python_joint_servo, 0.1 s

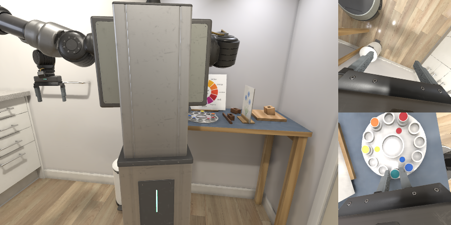R joints 106 9 -132 107 -69 11 105, 461 -223 873, -9 -35 -93, -97 25 0, 25. L joints -13 111 2 122 -69 11 127, 343 533 974, 0 0 -100, 0 100 0, 110. Torso joints 721. Base. Camera -603 3 1170, 95 -9 -28, -9 -100 0
right.servo_j([1.848, 0.163, -2.298, 1.861, -1.211, 0.193, 1.827])
right.gripper.move(0.025)
left.servo_j([-0.228, 1.938, 0.042, 2.124, -1.212, 0.201, 2.211])
left.gripper.move(0.110)
torso.move(0.721)
base.move(0.000, 0.000, 0.000)

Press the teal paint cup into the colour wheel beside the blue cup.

right.servo_j([1.847, 0.165, -2.299, 1.862, -1.211, 0.191, 1.826])
right.gripper.move(0.014)
left.servo_j([-0.227, 1.937, 0.041, 2.124, -1.213, 0.200, 2.210])
base.move(0.000, 0.000, 0.001)
